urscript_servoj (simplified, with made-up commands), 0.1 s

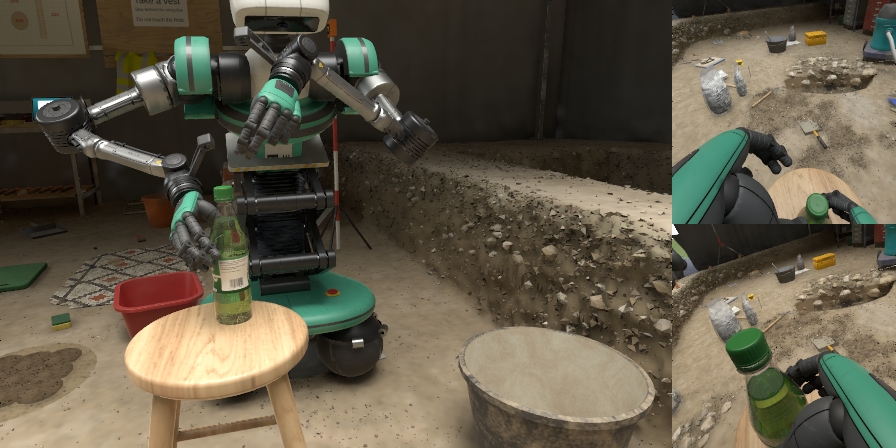R joints 61 69 -66 124 -4 -40 141, 595 -155 582, 40 67 -62, 86 -52 0, 85, tips 15 -2 126, 21 98 126, 4 98 125, -12 98 122, -28 97 106. L joints 83 13 -53 108 30 -84 79, 602 -114 747, 3 -52 -85, -100 -3 -1, 54, tips 15 -12 124, 25 -81 126, 7 -81 125, -10 -41 64, -22 -40 58. Torso joints 23. Camera 1375 -143 795, -95 22 -23, 23 97 -3
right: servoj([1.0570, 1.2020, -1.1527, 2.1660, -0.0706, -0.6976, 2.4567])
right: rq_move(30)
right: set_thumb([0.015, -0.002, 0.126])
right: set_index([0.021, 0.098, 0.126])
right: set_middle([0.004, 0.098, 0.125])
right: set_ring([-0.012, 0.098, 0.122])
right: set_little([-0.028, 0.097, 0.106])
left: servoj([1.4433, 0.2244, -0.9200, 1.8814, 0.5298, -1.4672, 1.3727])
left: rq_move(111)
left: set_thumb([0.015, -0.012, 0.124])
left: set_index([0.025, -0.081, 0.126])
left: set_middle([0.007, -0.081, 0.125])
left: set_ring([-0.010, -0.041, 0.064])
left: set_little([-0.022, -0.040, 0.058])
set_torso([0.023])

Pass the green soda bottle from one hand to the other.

right: servoj([1.0329, 1.1828, -1.1516, 2.1384, -0.1081, -0.6857, 2.4727])
right: rq_move(37)
right: set_thumb([0.015, -0.002, 0.125])
right: set_index([0.021, 0.096, 0.125])
right: set_middle([0.004, 0.093, 0.125])
right: set_ring([-0.012, 0.094, 0.122])
right: set_little([-0.027, 0.095, 0.107])
left: servoj([1.4767, 0.2187, -0.9126, 1.8801, 0.5440, -1.5211, 1.3635])
left: rq_move(106)
left: set_thumb([0.015, -0.011, 0.124])
left: set_index([0.024, -0.082, 0.126])
left: set_middle([0.007, -0.083, 0.125])
left: set_ring([-0.010, -0.041, 0.065])
left: set_little([-0.021, -0.040, 0.059])
